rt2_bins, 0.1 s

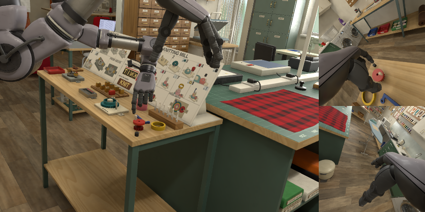R 429 -279 389, 1 0 -100, 100 -1 1, 96, tips 15 -12 123, 26 105 124, 5 106 125, -16 106 122, -40 102 103. L 388 243 88, 0 1 -100, 24 97 1, 44, tips 15 -6 125, 24 -86 125, 5 -44 75, -11 -40 66, -27 -37 59. Base. Camera 303 -865 496, 14 93 -33, 99 -12 9

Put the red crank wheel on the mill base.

0 128 128 128 128 128 128 0 128 128 128 128 128 128 128 128 128 128 128 128 128 128 128 129 126 124 128 128 128 139 128 128 128 128 128 128 128 128 128 128 128 128 128 128 128 128 128 128
